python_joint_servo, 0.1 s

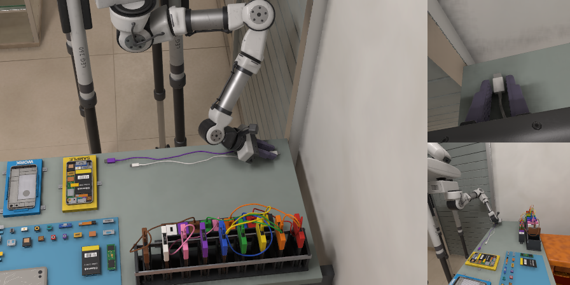R joints -77 103 136 129 -32 -94 31, 552 333 15, 16 83 -54, 98 -19 0, 23. Torso joints 653. Base. Camera 1721 -283 1624, -60 22 -77, 31 95 3
arm.servo_j([-1.339, 1.795, 2.365, 2.258, -0.553, -1.643, 0.548])
arm.gripper.move(0.023)
torso.move(0.653)
base.move(0.000, 0.000, 0.000)

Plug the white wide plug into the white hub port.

arm.servo_j([-1.343, 1.793, 2.365, 2.257, -0.552, -1.635, 0.547])
arm.gripper.move(0.000)
